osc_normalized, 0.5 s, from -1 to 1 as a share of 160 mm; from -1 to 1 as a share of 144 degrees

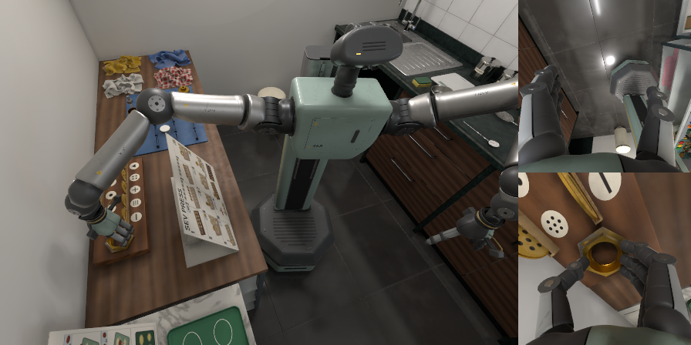R 363 -759 856, 0 0 -100, 22 97 0, 45, tips 0 -33 145, 23 31 147, 0 31 147, -23 31 147. L 435 372 935, 0 0 -100, 0 -100 0, 126, tips 0 76 145, 23 -74 147, 0 -74 147, -23 -74 147. Base. Camera 741 -310 1706, -61 5 -79, 4 100 4

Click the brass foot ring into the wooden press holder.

[0.001, 0.006, -0.037, 0.000, 0.000, 0.000, 0.27, 0.000, 0.000, 0.000, 0.000, 0.000, 0.000, 0.000, 0.006, 0.002, 0.000, 0.006, -0.003, 0.000, 0.005, -0.002, 0.000, 0.000, 0.000, -1.00, 0.000, 0.000, 0.000, 0.000, 0.000, 0.000, 0.000, 0.000, 0.000, 0.000, 0.000, 0.000, 0.000, 0.000, 0.000]
